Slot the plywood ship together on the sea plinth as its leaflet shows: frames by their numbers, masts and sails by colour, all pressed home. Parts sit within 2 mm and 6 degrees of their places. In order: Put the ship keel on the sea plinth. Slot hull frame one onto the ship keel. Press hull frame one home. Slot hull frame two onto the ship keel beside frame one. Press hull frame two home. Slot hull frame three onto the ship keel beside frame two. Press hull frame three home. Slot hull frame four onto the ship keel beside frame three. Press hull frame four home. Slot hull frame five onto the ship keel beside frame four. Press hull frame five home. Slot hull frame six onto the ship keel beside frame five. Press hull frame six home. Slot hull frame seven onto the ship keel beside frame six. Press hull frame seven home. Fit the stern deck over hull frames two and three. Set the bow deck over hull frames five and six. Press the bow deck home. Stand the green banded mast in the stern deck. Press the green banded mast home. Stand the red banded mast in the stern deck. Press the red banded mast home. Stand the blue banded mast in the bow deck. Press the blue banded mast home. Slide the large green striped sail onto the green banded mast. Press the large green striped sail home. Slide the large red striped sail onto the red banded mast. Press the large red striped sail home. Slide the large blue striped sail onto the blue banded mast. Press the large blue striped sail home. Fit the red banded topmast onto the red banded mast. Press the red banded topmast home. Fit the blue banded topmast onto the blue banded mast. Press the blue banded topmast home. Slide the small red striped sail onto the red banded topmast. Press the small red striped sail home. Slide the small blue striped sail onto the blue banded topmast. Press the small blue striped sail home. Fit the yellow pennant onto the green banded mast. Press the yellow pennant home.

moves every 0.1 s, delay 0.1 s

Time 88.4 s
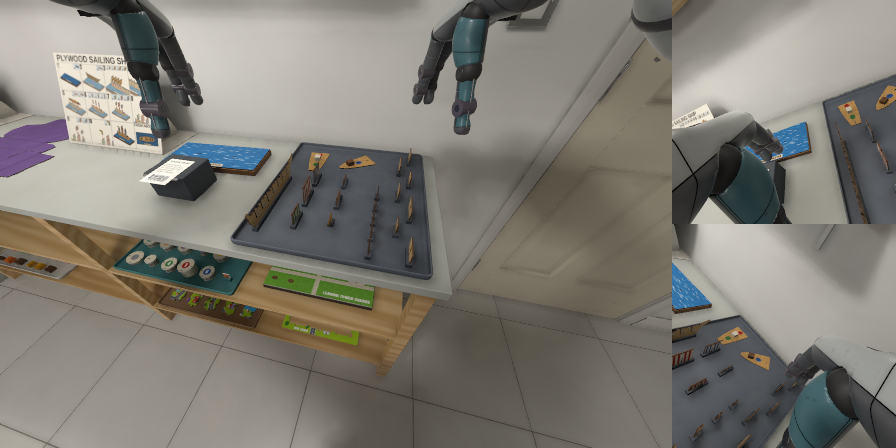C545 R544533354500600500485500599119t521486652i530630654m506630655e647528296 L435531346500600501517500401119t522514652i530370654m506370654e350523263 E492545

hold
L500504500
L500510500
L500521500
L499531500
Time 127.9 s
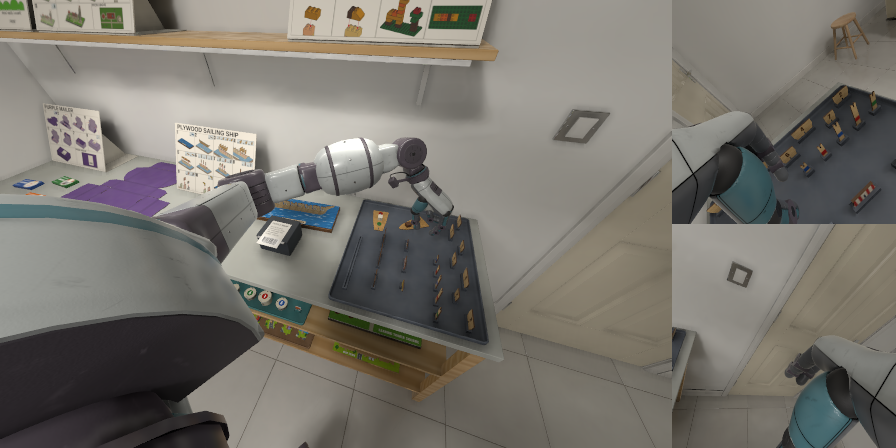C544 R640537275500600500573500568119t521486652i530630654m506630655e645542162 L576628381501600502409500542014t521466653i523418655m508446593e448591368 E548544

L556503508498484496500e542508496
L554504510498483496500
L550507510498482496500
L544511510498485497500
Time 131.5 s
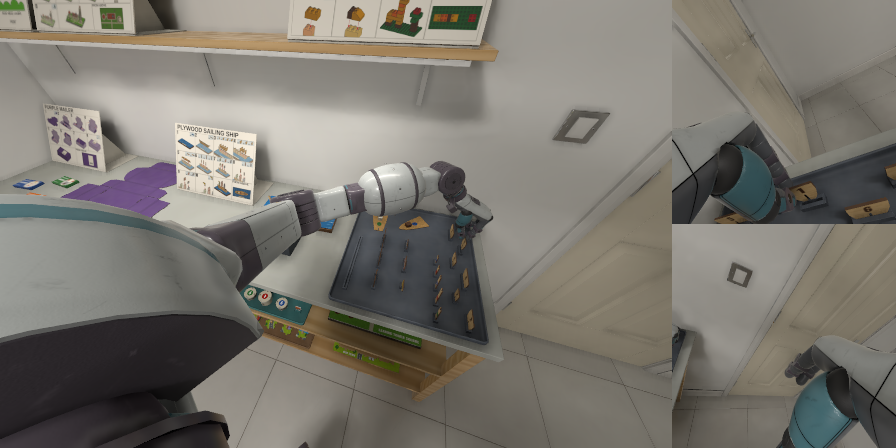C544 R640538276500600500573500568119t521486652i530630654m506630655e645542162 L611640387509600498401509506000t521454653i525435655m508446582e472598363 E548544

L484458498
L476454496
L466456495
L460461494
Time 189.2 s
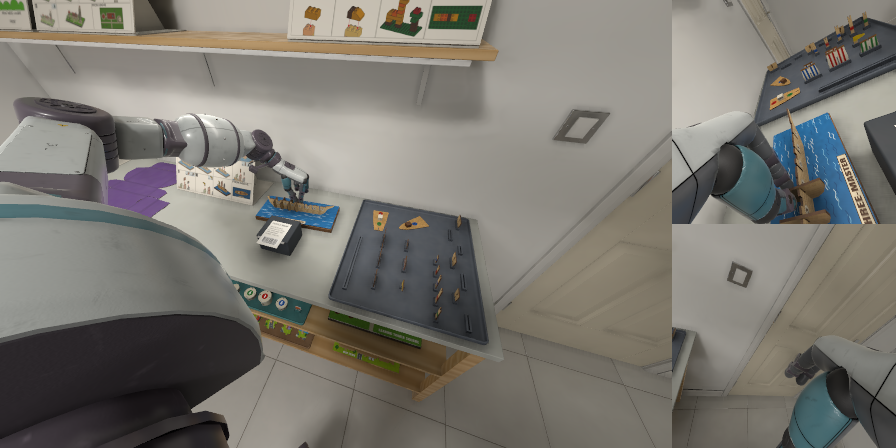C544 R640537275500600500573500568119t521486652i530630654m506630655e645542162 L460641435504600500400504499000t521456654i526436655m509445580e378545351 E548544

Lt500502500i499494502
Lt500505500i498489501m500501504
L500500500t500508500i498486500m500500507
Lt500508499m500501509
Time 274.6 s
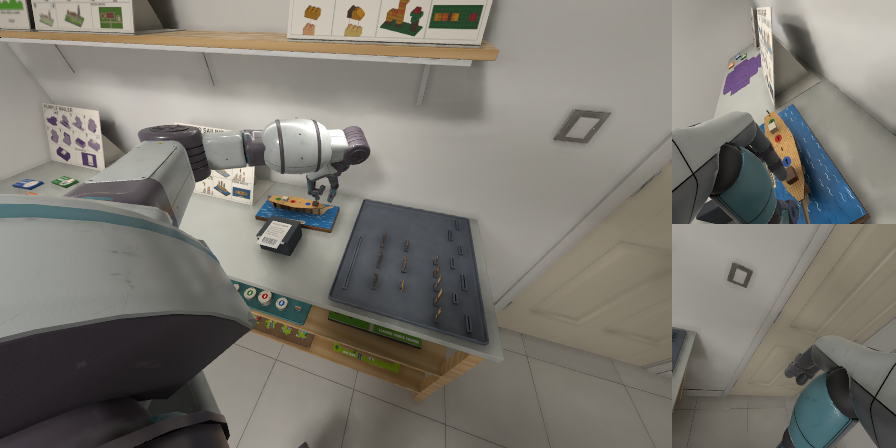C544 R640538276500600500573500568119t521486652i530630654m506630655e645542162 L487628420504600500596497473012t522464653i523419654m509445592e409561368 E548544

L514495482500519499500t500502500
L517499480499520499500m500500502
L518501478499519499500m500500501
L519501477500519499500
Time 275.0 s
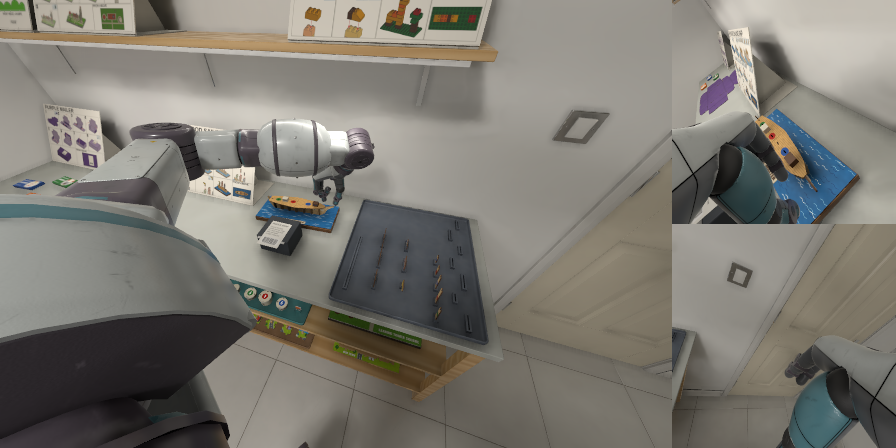C544 R640538276500600500573500568119t521486652i530630654m506630655e645542162 L494626412504600499585496448014t522466653i523418655m509446592e407560367 E548544

L519501476500519499500
L519500476500520499500
L518501477500520498500e497496499
L519501477500519498500e498495500
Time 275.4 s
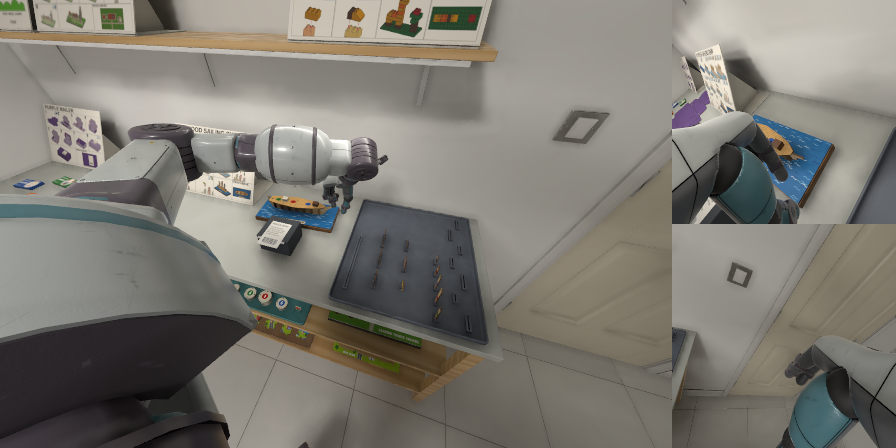C544 R640538276500600500573500568119t521486652i530630654m506630655e645542162 L502627403505600498567496426014t522466653i523418655m508446593e406560367 E548544

L519500477500519498500
L520500476500519499500
L519501476500520499500
L519501476500520498500
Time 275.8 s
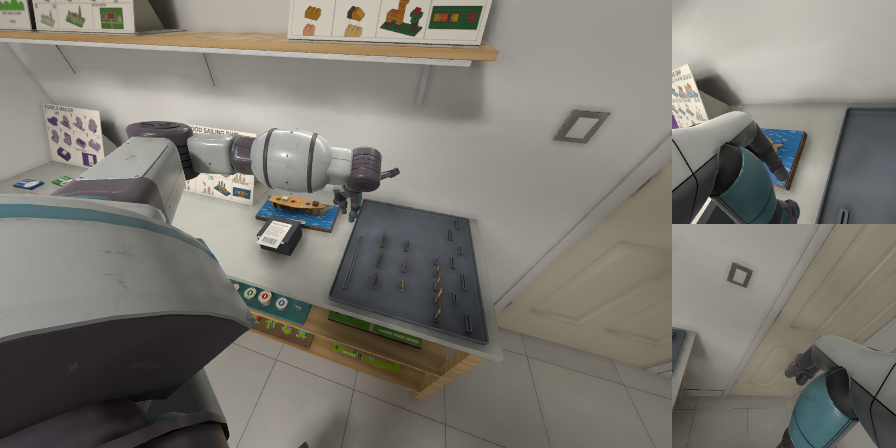C544 R640537275500600500573500568119t521486652i530630654m506630655e645542162 L510627393505600497544495410014t522466653i523418655m508446593e406559367 E548544

L518501477500519498500
L518501477500519498500
L519501476500519499500
L519501477500519499500
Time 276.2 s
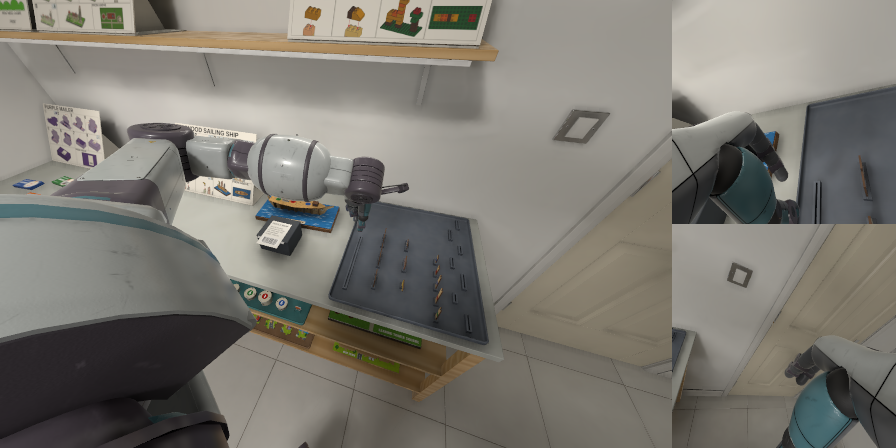C544 R640537275500600500573500568119t521486652i530630654m506630655e645542162 L518627383505600496517496402014t522466653i523418655m508446593e406560367 E548544

L520501477500520498500
L519500477501520498500e500499500
L519500476501519498500e502499501
L519500476501519498500e502500501
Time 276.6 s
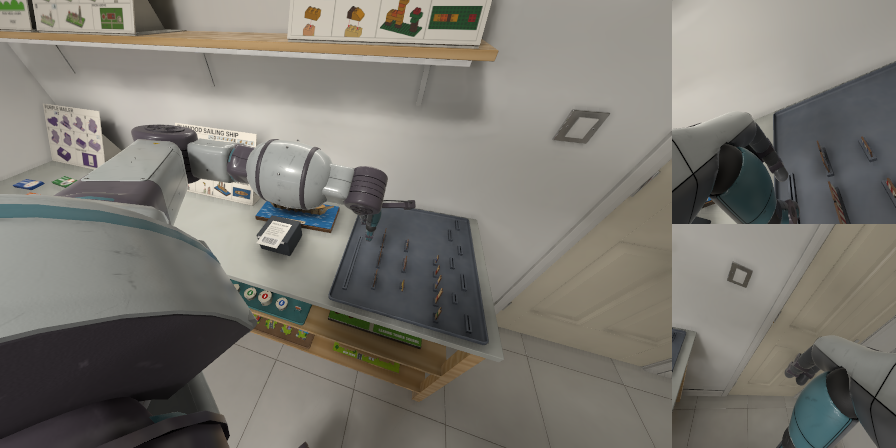C544 R640537276500600500573500568119t521486652i530630654m506630655e645542162 L527627374506600496489497401014t522466653i523418655m508446593e407561367 E548544

L519502476500519498500e502502501
L519501477500520498500
L519501477500520498500
L519500477501519498500
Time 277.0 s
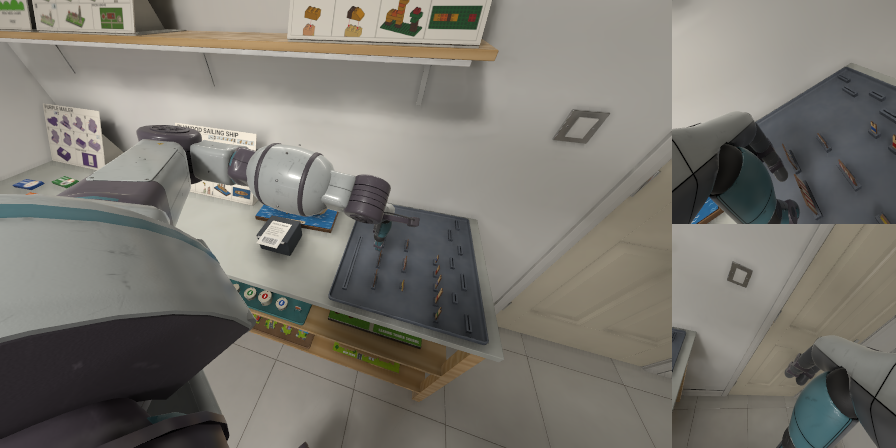C544 R640537275500600500573500568119t521486652i530630654m506630655e645542162 L534627364506600496462498408014t522466653i523418655m508446593e408562368 E548544

L519500476501519498500
L519501476501519498500
L519501476501520499500
L519501476501520499500e509501503
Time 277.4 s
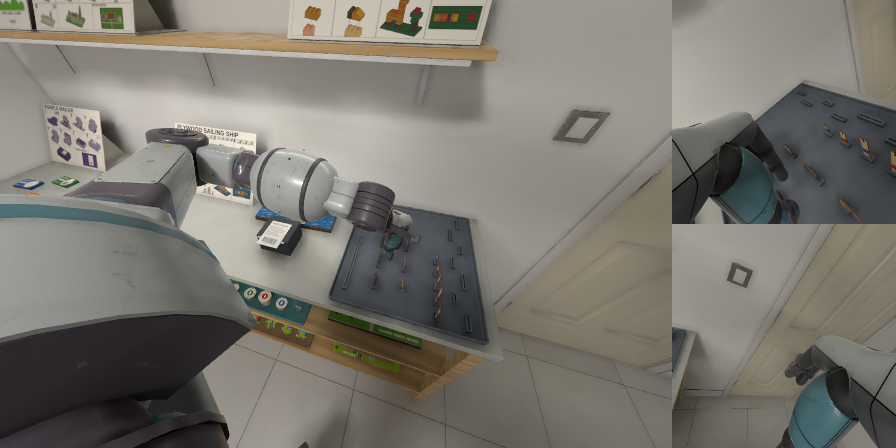C544 R640537275500600500573500568119t521486652i530630654m506630655e645542162 L543628354506600496438501422014t522466653i523418655m508446593e412564369 E548544

L519501477501519498500e510500503
L519500477500519498500
L519501477500519498500
L520500478501519498500
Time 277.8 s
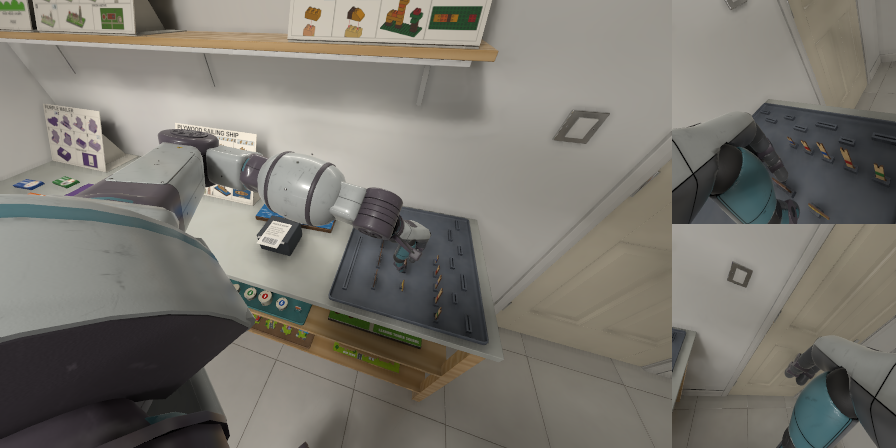C544 R640538276500600500573500568119t521486652i530630654m506630655e645542162 L551628345506600496419503442014t522466653i523418655m508446593e417565370 E548544

L519501477501519498500
L519500477501520498500
L519500477501520498500
L519500476501519499500e520501505
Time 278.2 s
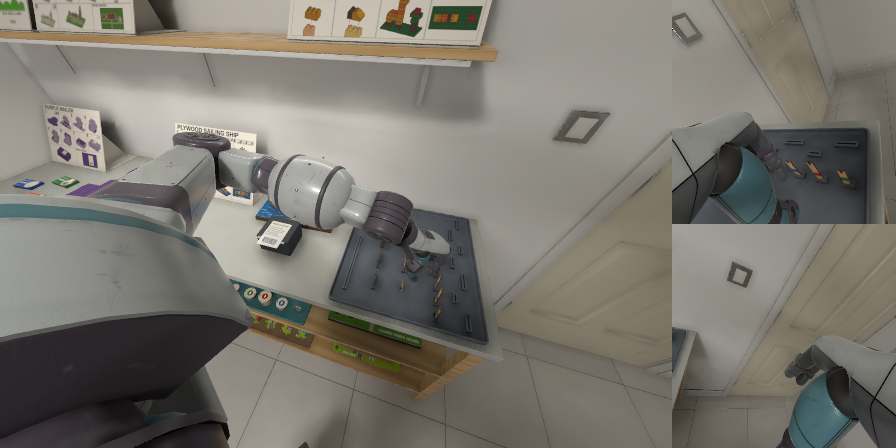C544 R640538276500600500573500568119t521486652i530630654m506630655e645542162 L559628335507600497406506467014t522466653i523418655m508446593e423567372 E548544

L518502477501519499500e520500505
L517502480502519498500e518499504
L515504483501518498500
L513504485501516498500
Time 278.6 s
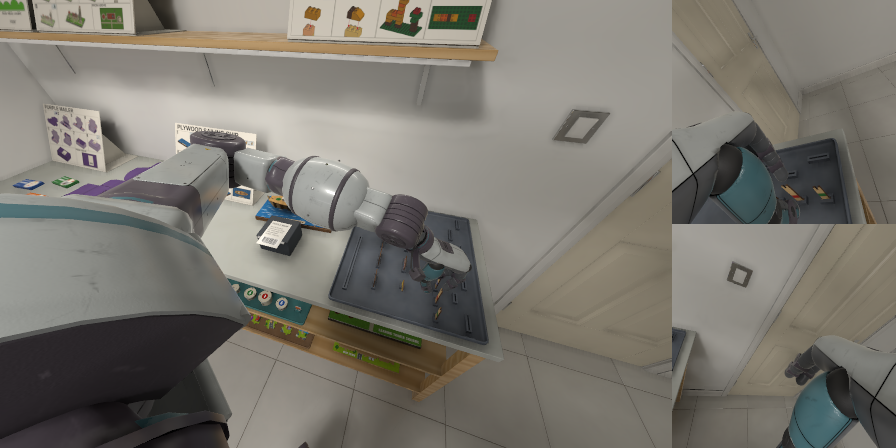C544 R640537276500600500573500568119t521486652i530630654m506630655e645542162 L566629327508600498401508494014t522466653i523418655m508446593e431567374 E548544

L509509488501512499500
L507513490500507500500
L504513494500503500500
hold
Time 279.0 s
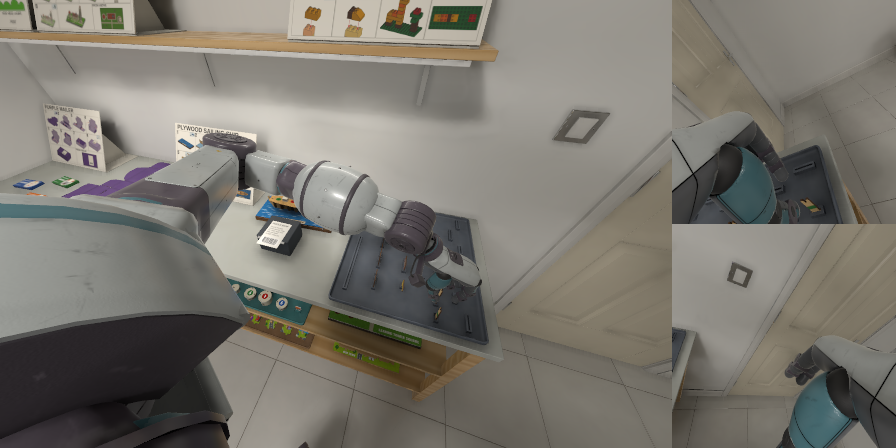C544 R640538276500600500573500568119t521486652i530630654m506630655e645542162 L570634323508600498400508506014t522466653i523418655m508446593e436569374 E548544

L500502500
hold
hold
L500507498t500497501i501504500
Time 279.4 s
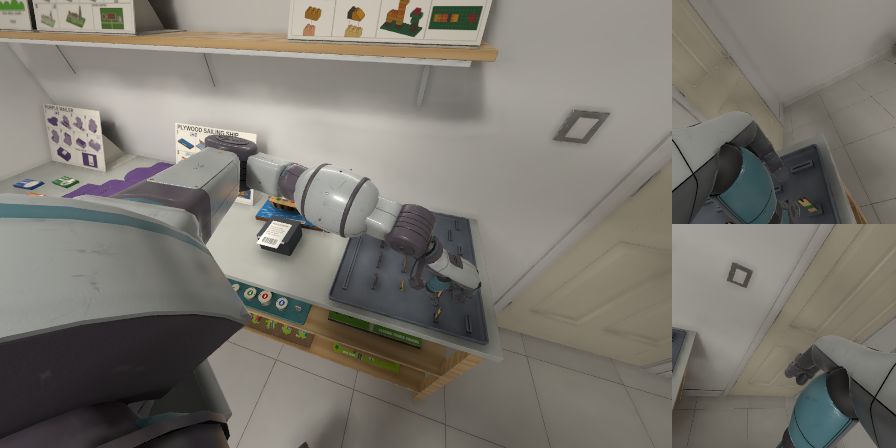C544 R640537276500600500573500568119t521486652i530630654m506630655e645542162 L570634323508600498401508506014t522466653i523418655m508446593e436570374 E548544

L500515497499501500500t500496500i501506500
L500519496t500495500i501506500
L500517498t499495500i500506500
L499515499i500506500
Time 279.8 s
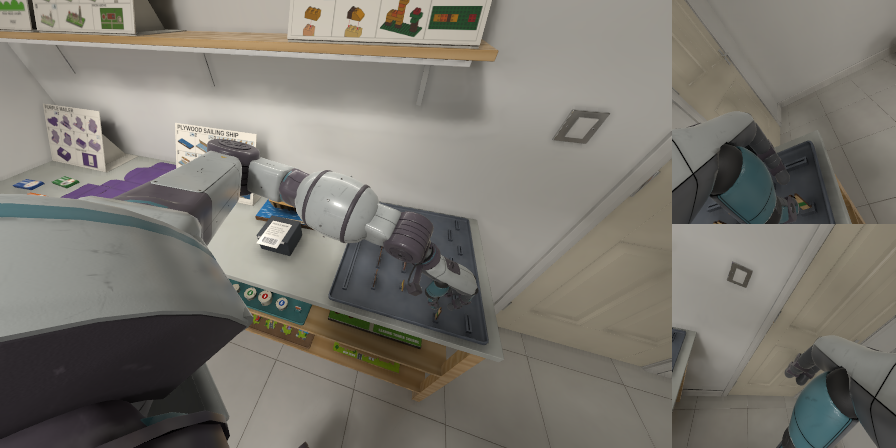C544 R640538275500600500573500568119t521486652i530630654m506630655e645542162 L570641321508600497401508507006t522461653i524425655m508446593e436573373 E548544

L499513500t500496500i501506500
L499509499500500499500t500495500i501506500
Lt500495500i501506500
Lt500495500i500505500
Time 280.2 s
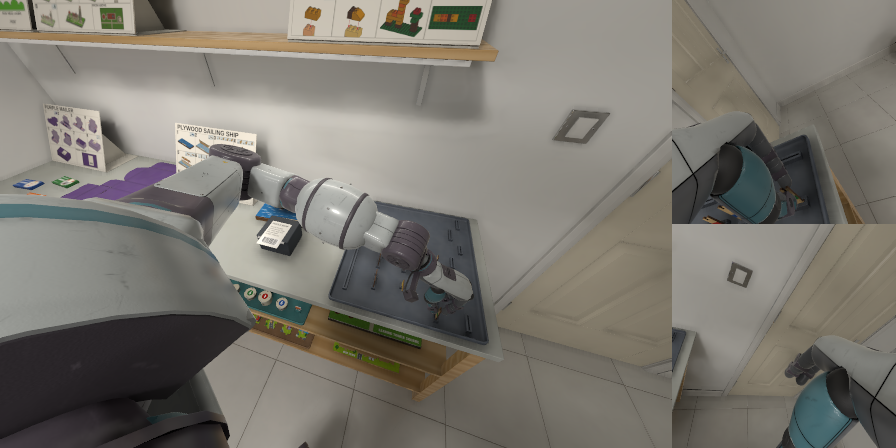C544 R640538276500600500573500568119t521486652i530630654m506630655e645542162 L569644321509600497401509507000t521456653i525432656m508446593e436575372 E548544

Lt500495500
Lt500499500
Lt501496498i501505498m500500499
Lt501494498i501507498m500501496
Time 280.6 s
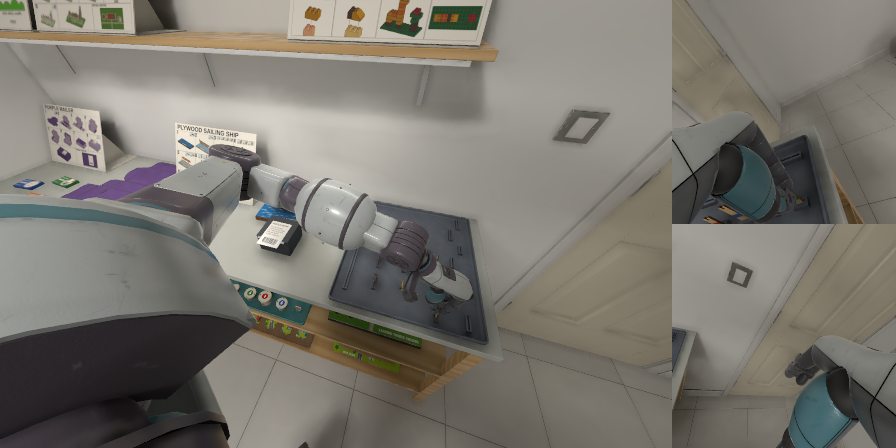C544 R640538276500600500573500568119t521486652i530630654m506630655e645542162 L569644321509600497401509507000t521455654i525435655m508446593e436575372 E548544

hold
Li501504499m500500496
Lm500500496
L500499500m501500496
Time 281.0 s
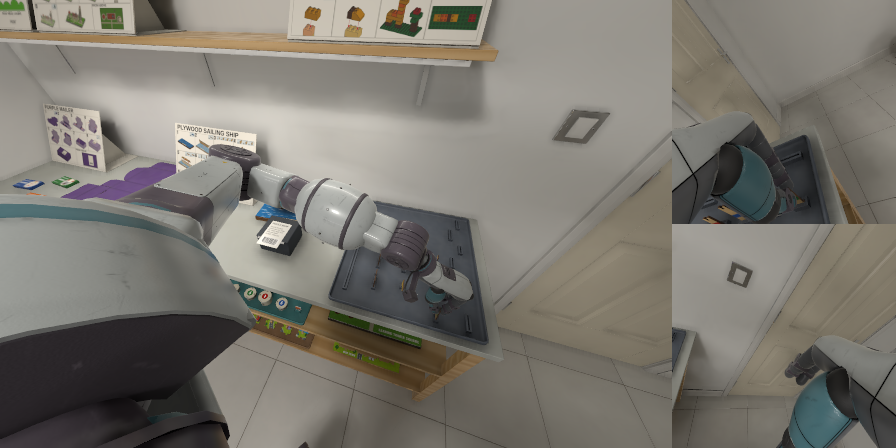C544 R640538276500600500573500568119t521486652i530630654m506630655e645542162 L569644321509600497401509507000t521454653i525436655m508446587e436575372 E548544

L500495500t501493498m501500496
L501491500
L500487501m500499497e501492502
L500483501500499500500e501489503
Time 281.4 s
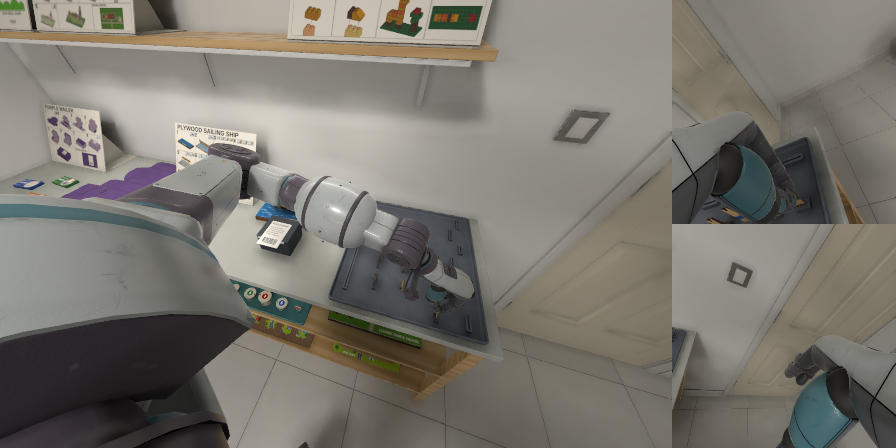C544 R640538275500600500573500568119t521486652i530630654m506630655e645542162 L570641321509600497401509507000t521454653i525435655m509446583e436574373 E548544

L499474504500498500500
L497466508500496500500
L492462518500493501500
L487463529500490501500
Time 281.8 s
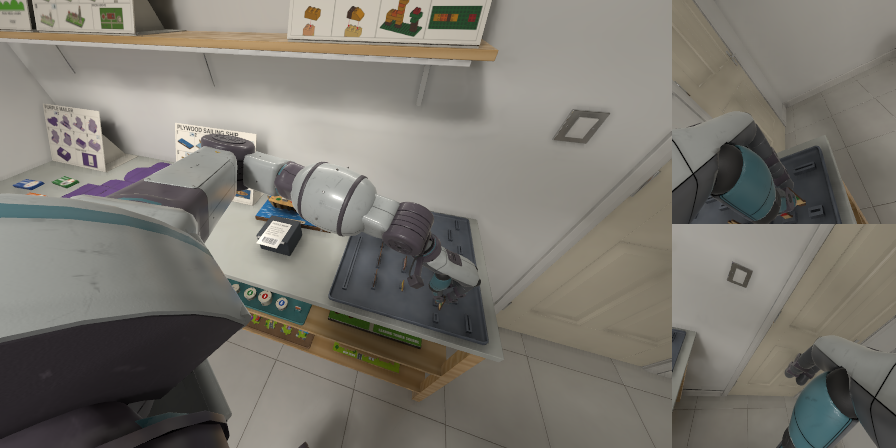C544 R640538275500600500573500568119t521486652i530630654m506630655e645542162 L568628325509600498400509501000t521454653i525435655m509445582e432567374 E548544

L483471540500487500500
L480482547500485500500e465480496
L477492550500485500500
L477497551500486500500
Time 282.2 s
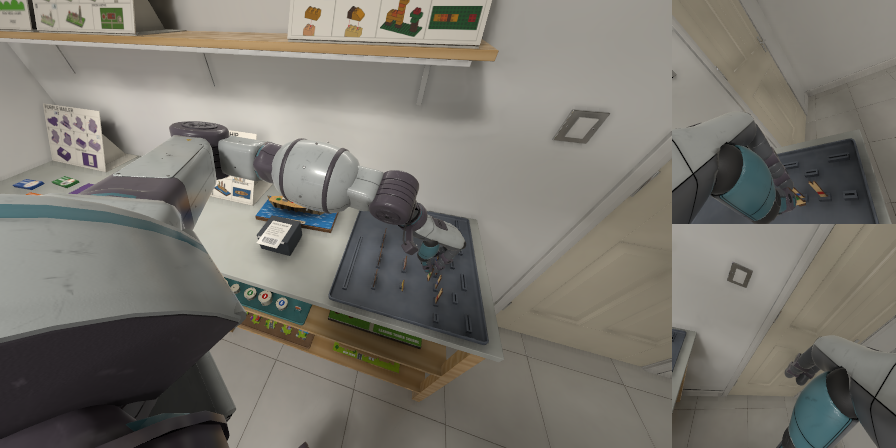C544 R640537275500600500573500568119t521486652i530630654m506630655e645542162 L560619343510600499402510481000t521454653i525435655m509445582e419559372 E548544

L475500550500486500500
L472500549500485500500
L469500548501485501500
L466500546501486501500
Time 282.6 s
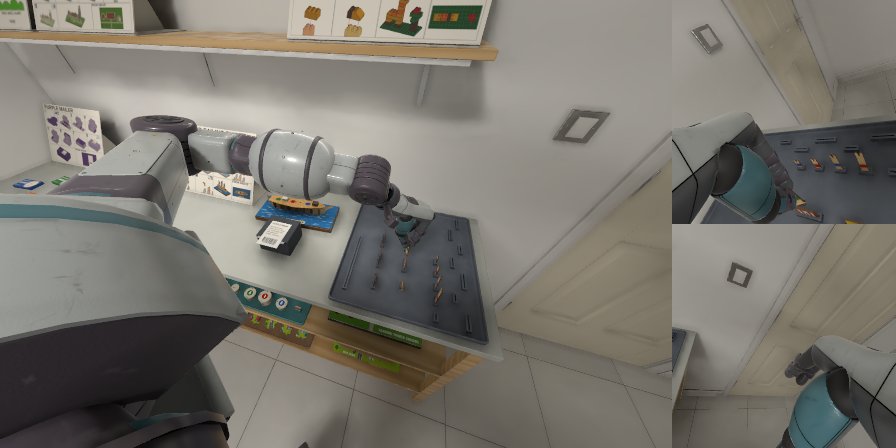C544 R640537275500600500573500568119t521486652i530630654m506630655e645542162 L548619363510600501408509461000t521454653i525435655m509445582e405556367 E548544

L464499543501486500500
L462500541500486500500
L460499539500486500500
L459499538501486500500
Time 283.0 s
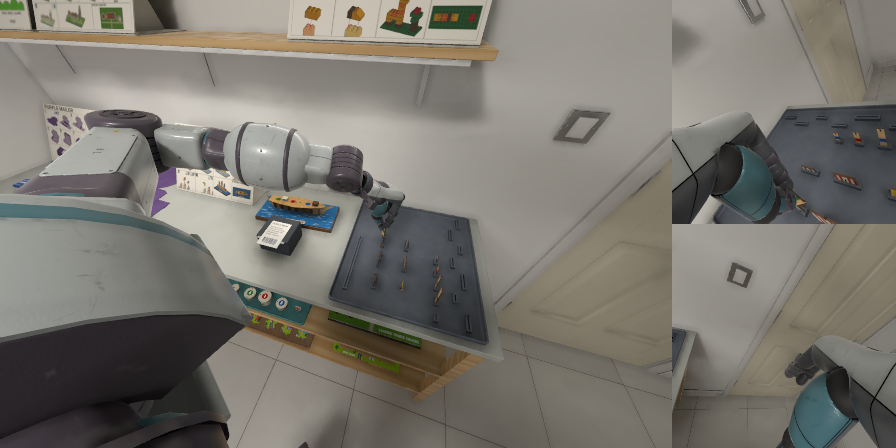C544 R640537275500600500573500568119t521486652i530630654m506630655e645542162 L532619380509600503418509444000t521454653i525435655m509445582e391550360 E548544

L458500537501486500500
L458500537500486500500
L458499538500486500500
L458500538500486501500
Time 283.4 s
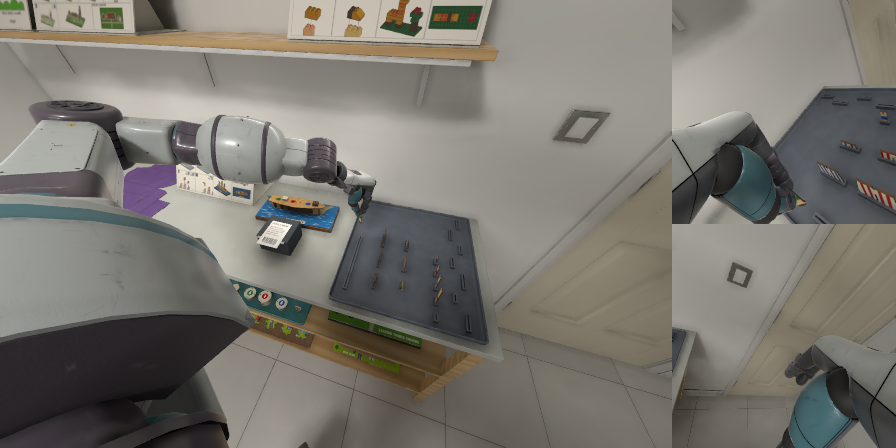C544 R640537275500600500573500568119t521486652i530630654m506630655e645542162 L514619395509599505431510429000t521454653i525435655m509445582e380544353 E548544

L458499538501486501500
L458500537501486500500
Re500500499 L457500536500486500500e483492485
L455500534500486500500
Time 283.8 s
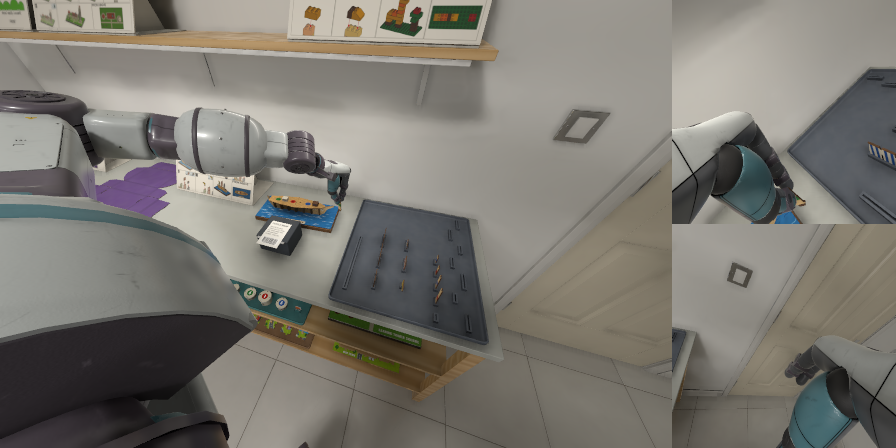C544 R640537275500600500573500568119t521486652i530630654m506630655e645542162 L496619411508599506446510416000t521454653i525435655m509445582e372540346 E548544

L454498532500486500500
L451500529500486501500
L450499527501485501500
L449500524501485501500
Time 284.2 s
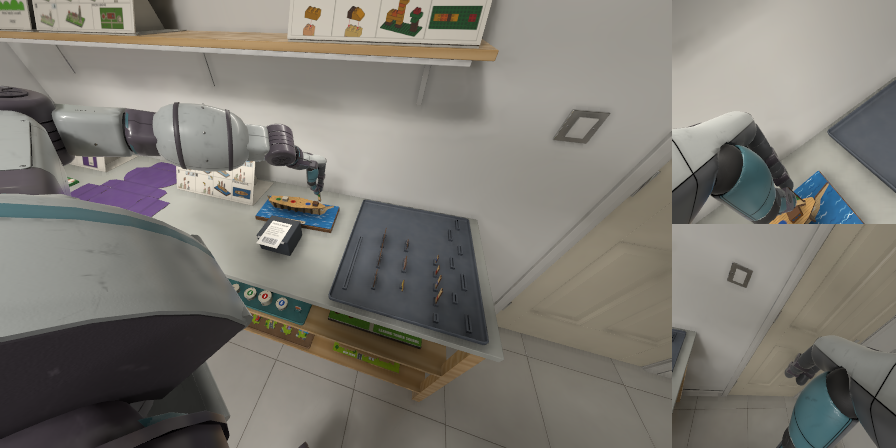C544 R640537275500600500573500568119t521486652i530630654m506630655e645542162 L476618423507599508464509407000t521454653i525435655m509445582e366536340 E548544

L448500521500486500500e483493481
L447500518500486500500
L447501517500484500500
L448505515500484501500
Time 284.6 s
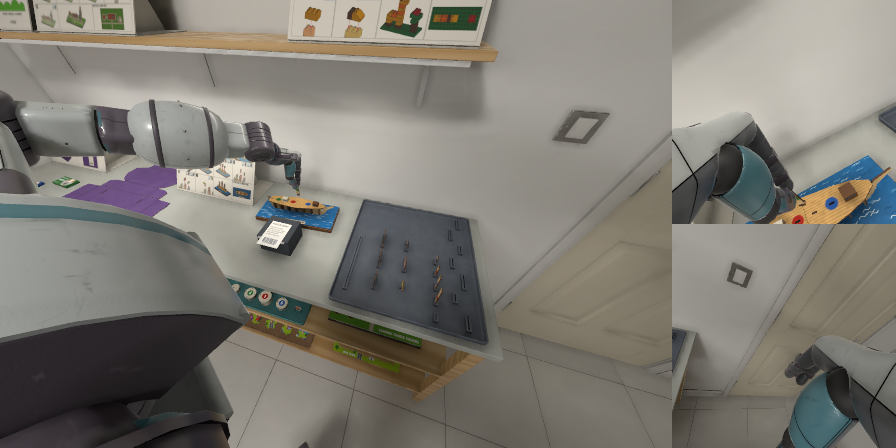C544 R640538276500600500573500568119t521486652i530630654m506630655e645542162 L455619430506599509485509402000t521454653i525435655m509445582e360533332 E548544

L455509514501487501500
L465514511501491501500
L478517507500494501500
L489517504
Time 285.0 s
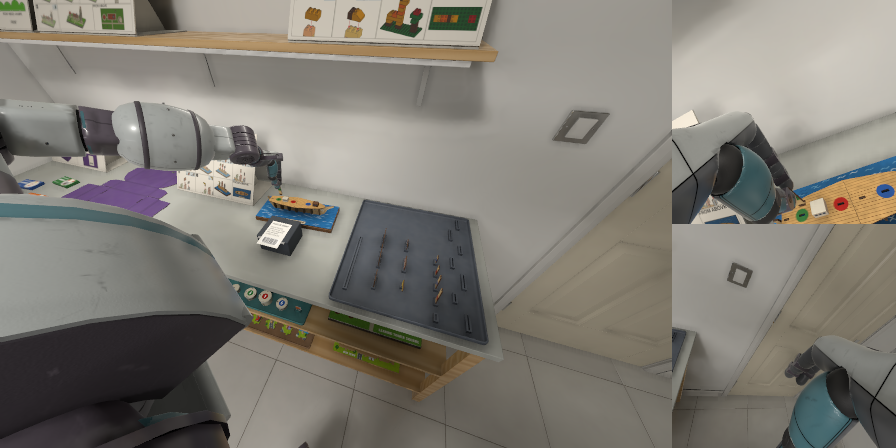C544 R640538276500600500573500568119t521486652i530630654m506630655e645542162 L439624435504599510499510400000t521454653i525435655m509445582e358531330 E548544

L497511501
hold
hold
hold
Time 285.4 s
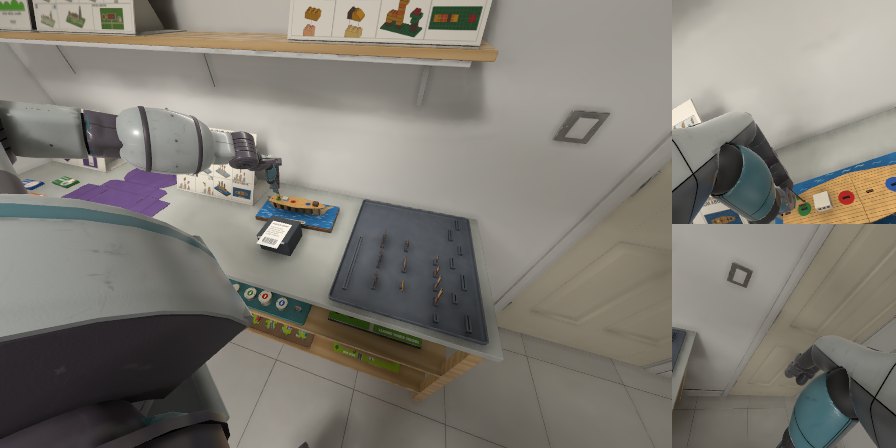C544 R640538276500600500573500568119t521486652i530630654m506630655e645542162 L438627435503600509500509400000t521454653i525435655m509445582e358531330 E548544

hold
L500502500500499501500
L501503500499498502500
L501504499
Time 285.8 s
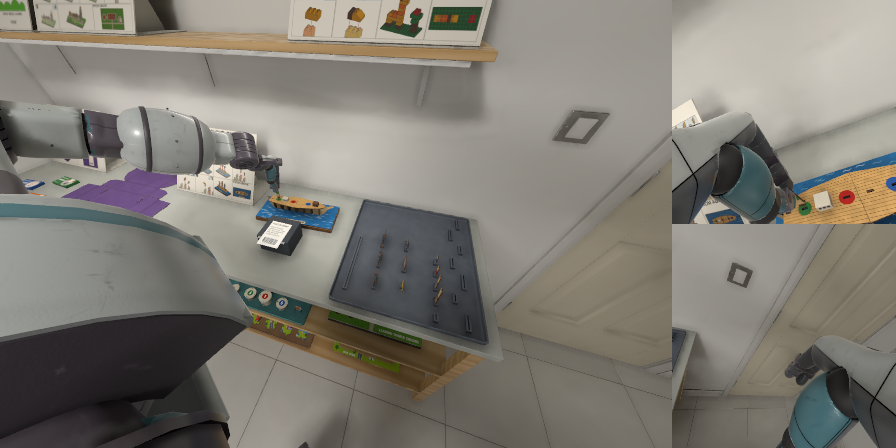C544 R640538276500600500573500568119t521486652i530630654m506630655e645542162 L438627435502600509501509400000t521454653i525435655m509445582e359532331 E548544

L500503500499499502500
L500503500
L500503501
L499504501t502493498i500504499m500499499
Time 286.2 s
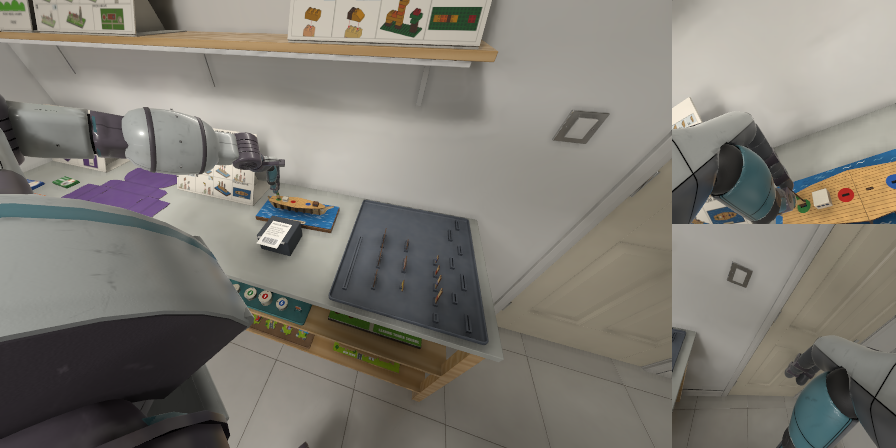C544 R640538276500600500573500568119t521486652i530630654m506630655e645542162 L438628435500600508502508400000t521454653i525435655m509445582e360532332 E548544

L499505501
L500506500
L501506500
L500506499
